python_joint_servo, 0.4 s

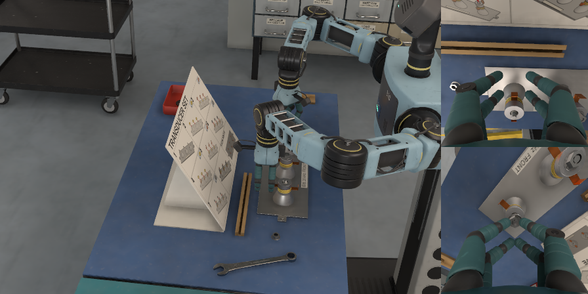R joints 96 46 -89 122 -83 93 -142, 381 -125 101, 0 0 -100, 78 63 0, 12, tips 19 -13 131, 19 15 131, -19 7 128, -19 -7 128. L joints 104 39 -105 106 -82 81 -29, 450 124 65, 0 0 -100, -8 -100 0, 35, tips 18 26 131, 19 -26 131, -19 -26 131, -19 26 131. Torso joints 592. Base. Camera 565 1517 1164, 1 -82 -58, -100 -2 2
right.servo_j([1.683, 0.801, -1.549, 2.133, -1.452, 1.616, -2.485])
right.gripper.move(0.012)
right.move_thumb(0.019, -0.013, 0.131)
right.move_index(0.019, 0.015, 0.131)
right.move_middle(-0.019, 0.007, 0.128)
right.move_ring(-0.019, -0.007, 0.128)
left.servo_j([1.807, 0.674, -1.824, 1.850, -1.422, 1.422, -0.509])
left.gripper.move(0.035)
left.move_thumb(0.018, 0.026, 0.131)
left.move_index(0.019, -0.026, 0.131)
left.move_middle(-0.019, -0.026, 0.131)
left.move_ring(-0.019, 0.026, 0.131)
torso.move(0.592)
base.move(0.000, 0.000, 0.000)

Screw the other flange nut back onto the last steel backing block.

right.gripper.move(0.000)
right.move_thumb(0.019, -0.006, 0.128)
right.move_index(0.019, 0.004, 0.127)
right.move_middle(-0.019, 0.005, 0.127)
right.move_ring(-0.019, -0.005, 0.127)
left.servo_j([1.858, 0.683, -1.781, 1.846, -1.365, 1.488, -0.511])
left.move_ring(-0.019, 0.027, 0.131)
